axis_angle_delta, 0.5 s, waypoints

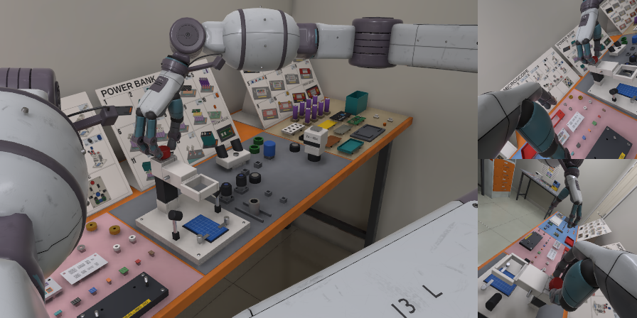R 830 127 191, 1 0 -100, -3 100 0, 25, tips 22 37 152, 30 82 154, 6 81 155. L 726 419 225, 0 0 -100, -94 34 0, 119, tips 22 14 152, 30 -130 154, 6 -130 154. Base. Camera 129 645 608, 59 -66 -47, -75 -66 -2

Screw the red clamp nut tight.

right position: -0.2 0.3 -0.1; rotation: 0.04 -0.01 -1.00 40.1; gripper: 1.0; thumb: 0.1 1.7 -0.5; index: -0.1 -1.0 -0.2; middle: 0.0 -0.9 -0.3
left position: 0.0 0.1 -0.1
base: 0.0 0.0 0.0
